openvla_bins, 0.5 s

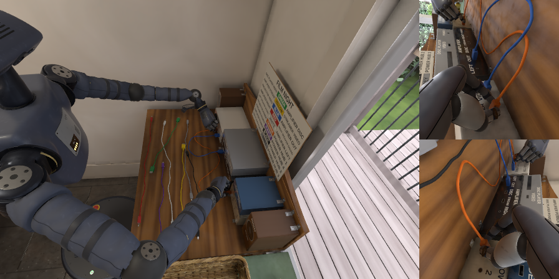R 75 236 918, 59 47 65, -13 -74 66, 0, tips 15 36 124, 16 57 126, 7 45 63, -10 43 56, -22 42 51. L 29 -59 1180, 57 50 66, -11 -74 66, 2, tips 17 -33 124, 17 -54 124, 7 -45 63, -10 -43 56, -22 -42 51. Base. Camera 870, 9 -67 -74

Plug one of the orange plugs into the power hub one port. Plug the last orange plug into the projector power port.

133 129 128 128 128 128 1 128 128 128 128 128 128 128 128 128 128 128 128 128 128 128 131 128 129 128 128 128 0 128 128 128 128 128 128 128 128 128 128 128 128 128 128 128 128 128 128
